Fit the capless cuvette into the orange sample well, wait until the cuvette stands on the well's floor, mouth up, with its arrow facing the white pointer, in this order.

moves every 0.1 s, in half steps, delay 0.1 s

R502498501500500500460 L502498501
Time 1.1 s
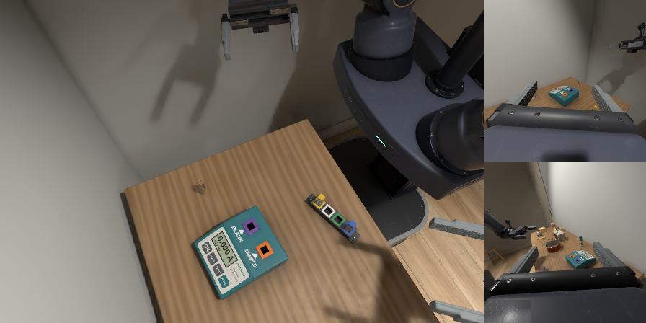C562 R506610363502507400401513499110e548545444 L564622275404507528528509595110e630548292

R494506498504498501460
R480518493509496502460
R463534485515494504500
R450546479520494507460
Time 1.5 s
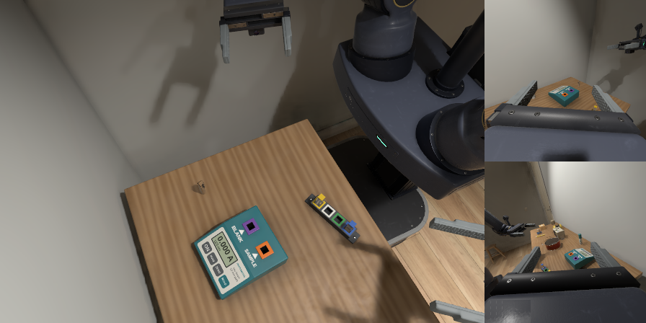C562 R502614361504513401401512497086e544546442 L564622275404507528528509596110e630548292

R440556475526492509464
R434564476529490509500
R431574473531488510500
R433578474532488511500
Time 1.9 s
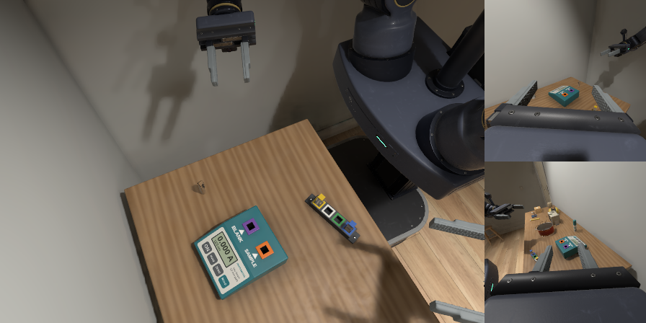C562 R490625357509530405401507493050e536550436 L564622275404507528528509596110e630548292

R438578477532488511500
R440580478532490511500
R441586479533490510500
R445584482533490510500
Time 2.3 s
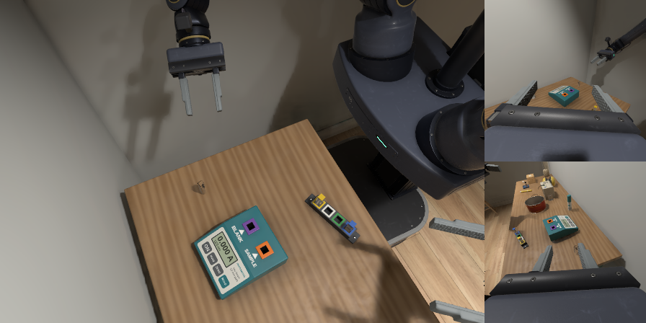C562 R477642351514552416401502485050e524558424 L564622275404507528528509596110e630548292

R450580484531490510500
R459572486526490509500
R470556493520494507500
R480542496515496504500
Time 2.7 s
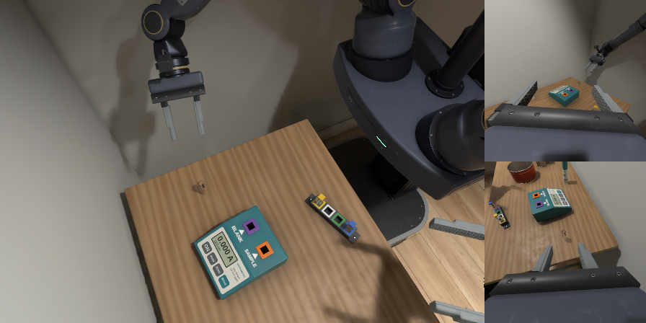C562 R467658348517569429403501478050e516568412 L564622275404507528528509596110e630548292

R488524498509498505500
R494510500503498503500
R499500502
hold
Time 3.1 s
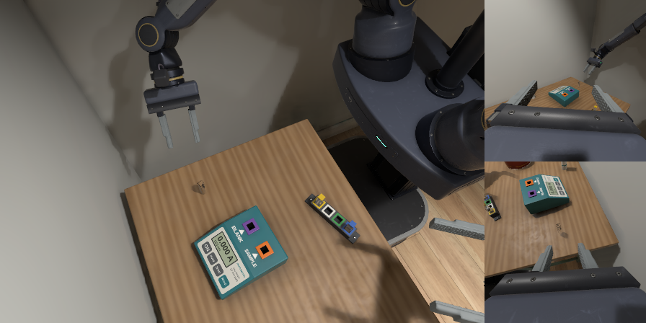C562 R464663347517573433403500476050e513572408 L564622275404507528528509596110e630548292

hold
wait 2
R503496503e504498493
hold
hold
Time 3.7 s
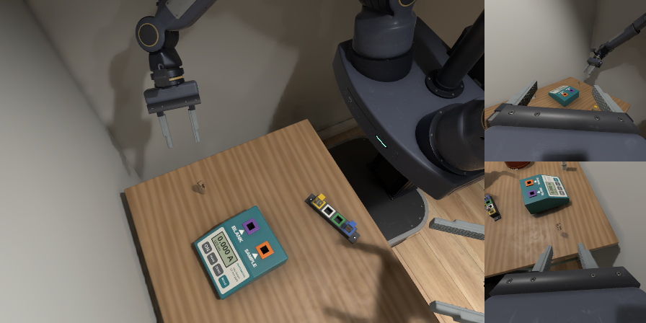C562 R465663348516573433403500476050e514572407 L564622275404507528528509596110e630548292

hold
R503500497500494500500
R505500488500486500500
R508502481498480499500
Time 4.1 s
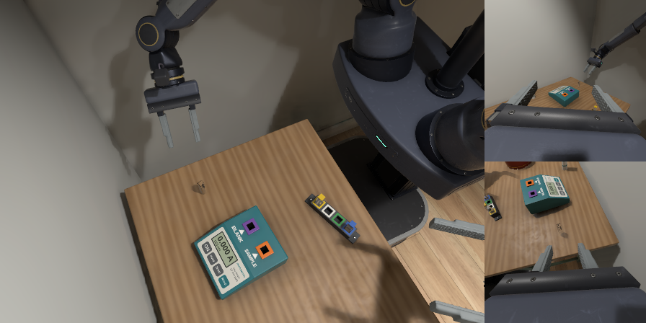C562 R465663347518573434404500473050e513573406 L564622275404507528528509596110e630548292

R508504475498474499500
R509508474498470499500
R509510471497468500500
R509512474497472500500
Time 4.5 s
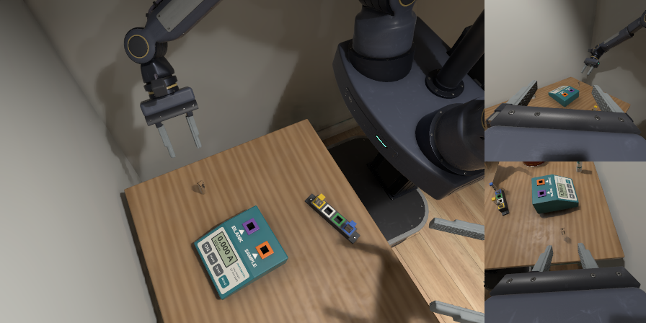C562 R466664342530572437409501458050e511579402 L564622275404507528528509596110e630548292

R508510478498474499500
R506510484498480499500
R505508488498486499500
hold
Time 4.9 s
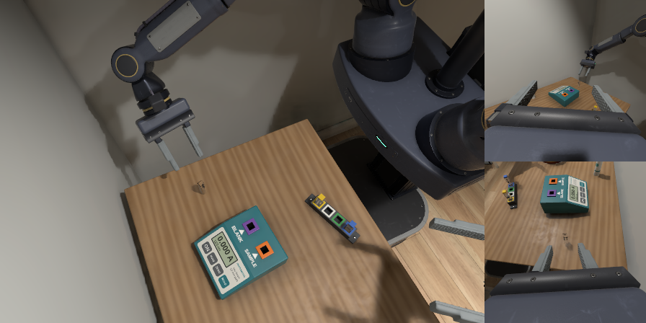C562 R467666337541571443419500442050e507588398 L564622275404507528528509596110e630548292

hold
hold
R509504492499500502482
R515510482
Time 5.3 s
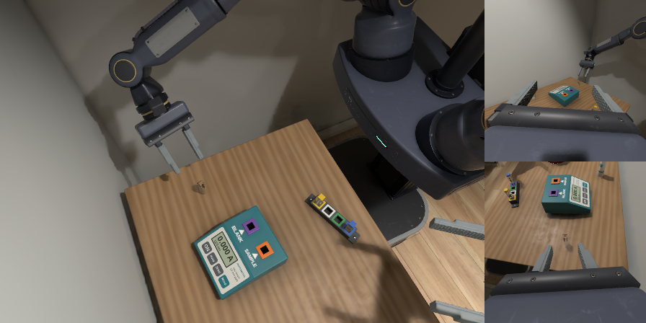C562 R468667336543571444420500440050e507590397 L564622275404507528528509596110e630548292

R523516473
R526520469
R525522471
R519520477
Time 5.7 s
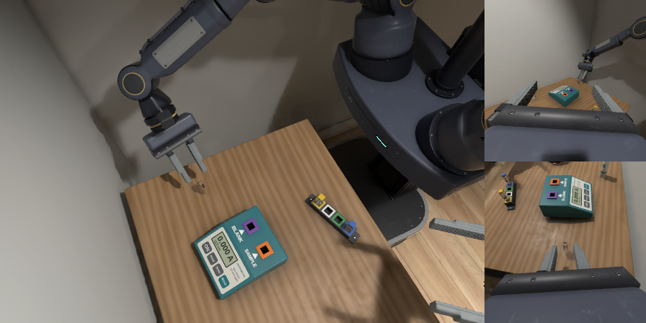C562 R472671330543571444420500439032e508590395 L564622275404507528528509596110e630548292

R513518488
R509514492
hold
hold
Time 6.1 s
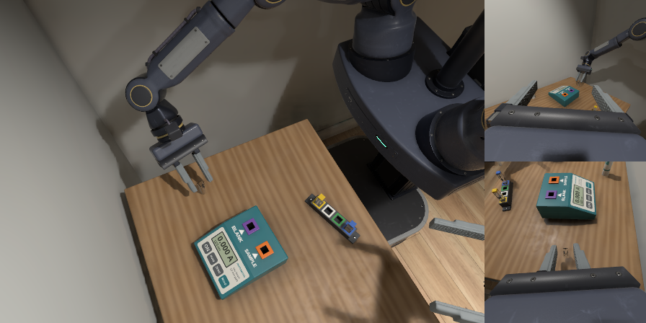C562 R475675327543571444420500439032e508592392 L564622275404507528528509596110e630548292

hold
R502498501500500500468
hold
hold
hold
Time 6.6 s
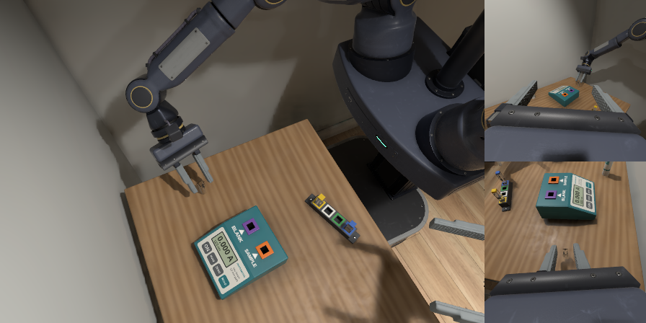C562 R475675327543571444420500439032e508592392 L564622275404507528528509596110e630548292

hold
hold
hold
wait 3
R500482503498502499500
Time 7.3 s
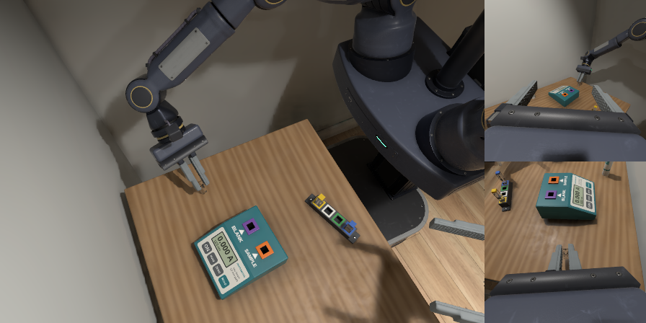C562 R475675327543571444420500439011e508592392 L564622275404507528528509596110e630548292

R500466503498508499500
R500454500499518502500
R504452495500526500500
R508448494500534500500
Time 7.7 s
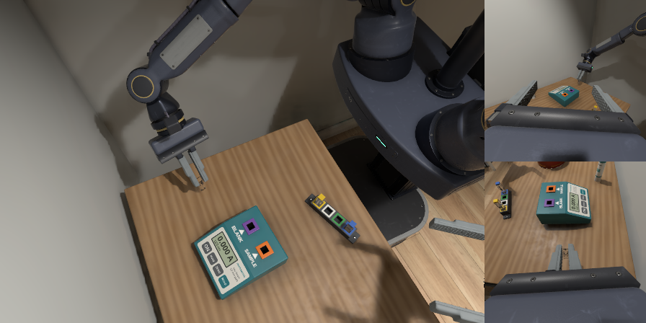C562 R475668326537570440415499447011e510586394 L564622275404507528528509596110e630548292

R515448489500538500500
R521450484500540500500
R528458479500538500500e553436503
R533466476500538500500
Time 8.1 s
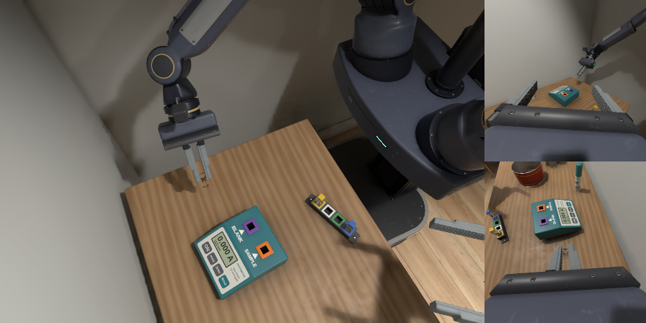C562 R478657323518570431403500474011e520568397 L564622275404507528528509596110e630548292

R539470473500538500500
R540478474500538500500
R543484474500538500500
R546488473500540500500
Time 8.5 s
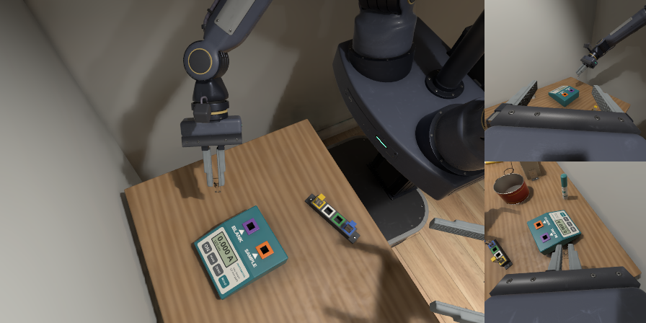C562 R487652317499570429400500502011e531559397 L564622275404507528528509595110e630548292

R544490472500540500500
R546492473500540500500
R543494474499538502500
R537498481500532500500
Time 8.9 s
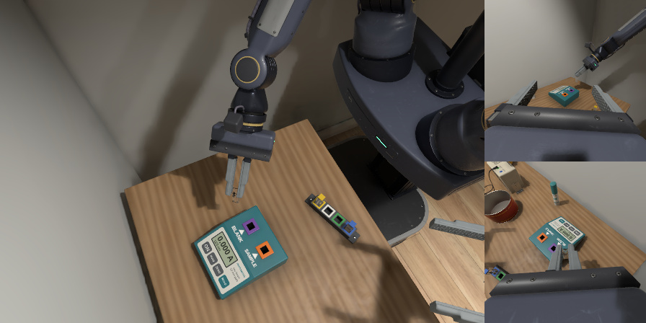C562 R495651311481570431404500527011e537555397 L564622275404507528528509596110e630548292

R529506490503522500500e527492478
R523502491501518498500
R524500487500520500500
R530498483499528502500
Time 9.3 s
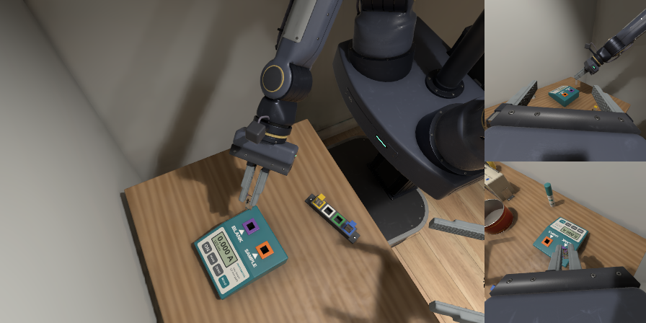C562 R500652308471571436409501542011e543553393 L564622275404507528528509596110e630548292

R539500478499536502500
R543500476499540502500
R543504476499540502500
R544508479499540502500
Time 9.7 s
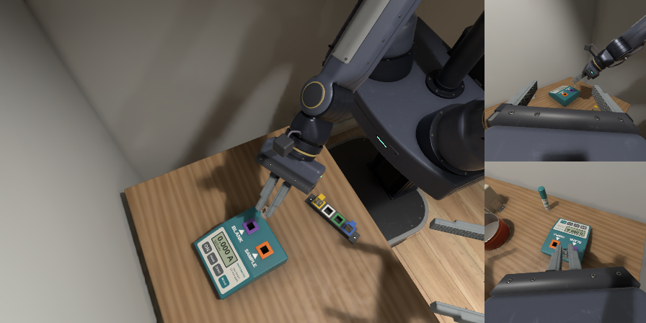C562 R509652303454571446424500566011e574555374 L564622275404507528528509596110e630548292

R546512479500540500500
R541512482500536500500e559530474
R534512484500530500500e534522482
R525508489500522500500
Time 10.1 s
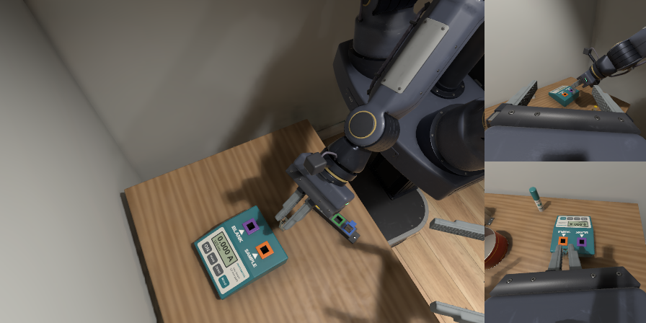C562 R517655299442571459442500581011e587560368 L564623275404507528528509596110e630548292

R519506493500516500500
R510504498
hold
hold
